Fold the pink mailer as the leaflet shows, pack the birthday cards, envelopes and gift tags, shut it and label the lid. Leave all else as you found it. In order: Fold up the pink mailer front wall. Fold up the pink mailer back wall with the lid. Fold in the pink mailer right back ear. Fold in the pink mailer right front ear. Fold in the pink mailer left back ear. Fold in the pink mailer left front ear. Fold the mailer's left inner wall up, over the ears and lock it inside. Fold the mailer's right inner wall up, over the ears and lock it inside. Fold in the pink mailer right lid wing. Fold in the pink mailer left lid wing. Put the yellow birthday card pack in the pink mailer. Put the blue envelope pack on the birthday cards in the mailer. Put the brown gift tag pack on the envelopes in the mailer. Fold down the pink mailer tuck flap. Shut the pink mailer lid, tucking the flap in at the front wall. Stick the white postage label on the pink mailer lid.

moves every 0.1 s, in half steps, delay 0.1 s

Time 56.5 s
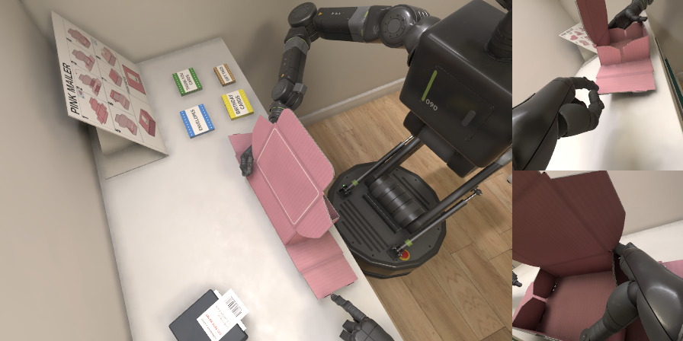C560 R507673349527538412411476462096t516467610i520627610m504628611r488628607l470622587e534660476 L539682256468588534560547435000t532422594i529390621m505460564r490462559l478463554e637649249

Rt483509504l500501499
Ri501498501
L498500500
Rt483508503 L498502500
L496520502502502500500
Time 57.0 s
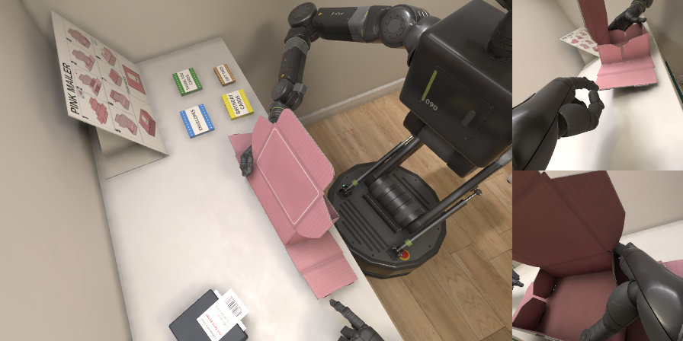C560 R507673349527538412411476462096t516467610i521626610m504628611r488628607l470623586e534660476 L539682255468588535559547435000t532422594i529390621m505460564r490462559l478463554e637649249

L494542503504506502500e479516508
L489552505505510505500e471522511
Rt483508503 L487550507505510505500e468524514
Ri501499501 L484540518504508502500
L481518528504506504500
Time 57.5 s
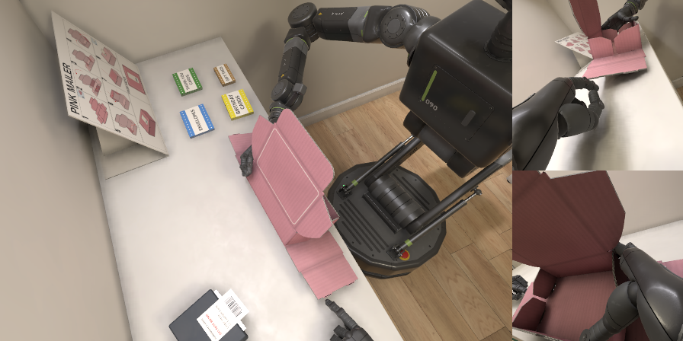C560 R507673349527538412411476462096t516467609i521626610m504628611r488628607l470623586e534660476 L537694258468585541553552433000t532422594i529390621m505460564r490462559l478463554e630654252

Rl500499501 L484502536504506504500
R488514499499502506500t483508502i501499500 L489488541505506505500
R484520496504502496500 L501470542505506505500
R479530491510502485500 L515456544507506505500
R473534491515502478500t483507502i500499501 L523446547506504503500e541498493
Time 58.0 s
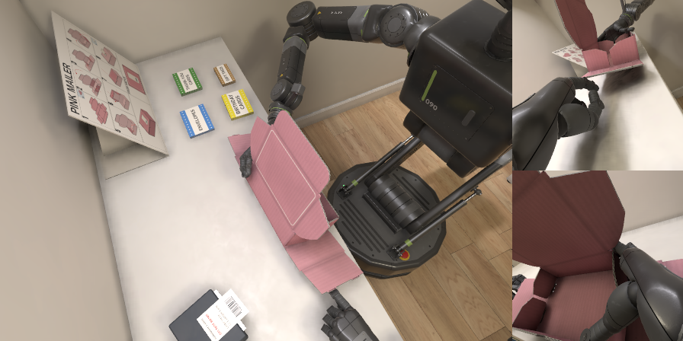C560 R506674349529539413409482462096t516467609i522627609m504628611r488628607l470623586e533659476 L535690267467582546548557433000t532422594i528390621m505460564r490462559l478463554e630656253

R473538491515500476500 L522444553504502502500
R475540491515500476500r499500500l500499501 L515448558
R475540493517502476500 L511454564
R478534495512502485500i499497502l500499501e478476479 L502460569i501498499
R486526500i499497503l500501500e493496491 L494466570i501497499
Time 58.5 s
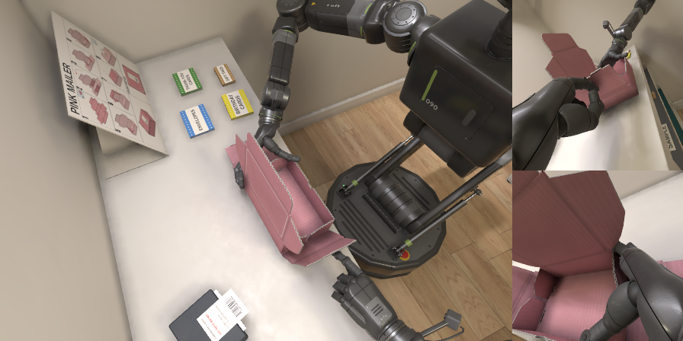C560 R502679346540541418409512461096t516466608i522628609m504628611r488628607l470622587e524646471 L540677282466581548546559433000t532422594i528392622m505460564r490462559l478463554e640654251

Rt483509504 L484478567500502500500i502497499
Ri499497502l500501499 L477486560500504500500
Ri499496502 L471494555502506500500i501498499
Rt483510504 L470498551500508500500e457502507
L478500534500508500500
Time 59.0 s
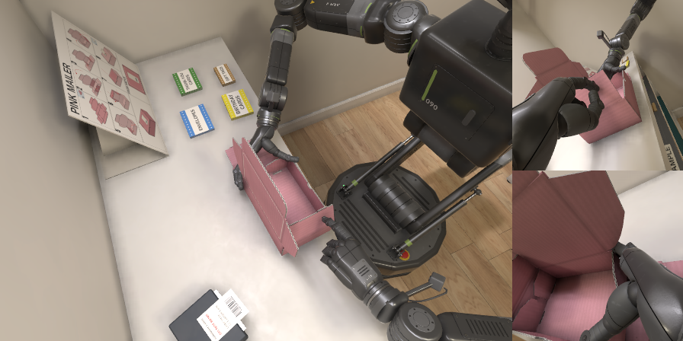C560 R502679346541541419409514461096t516465608i521627610m504628611r487628607l470623586e523643469 L535673298468581550544559432000t532422594i529391622m505460564r490462559l478463554e635654251

Ri499497502 L490500515i500497499
Rt483511505 Li500497499
hold
Li499501500
Lt500504506i499501501m500500503
Rt483512505 Lt498523522i497502502m500502517r500500501
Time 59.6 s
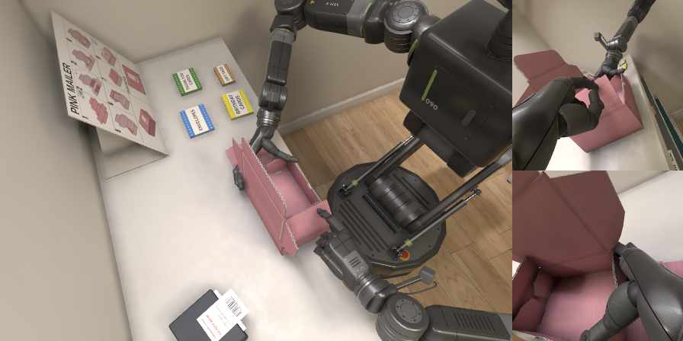C560 R502679346541541419409514461096t516465608i521627610m504628611r487628607l470623586e523643469 L533673301469581551542559431000t532422594i529389621m505460564r490462559l478463554e631654252

Lt492552531i496504503m500481549r500500502l500500501
Rt483512506 Lt488575523i496508503m501451556r500499505l500499503
Lt486563508i496504502m501439540l501499502
Lt490541497m501457513l500499504
Lt494519496m501476501l500499503
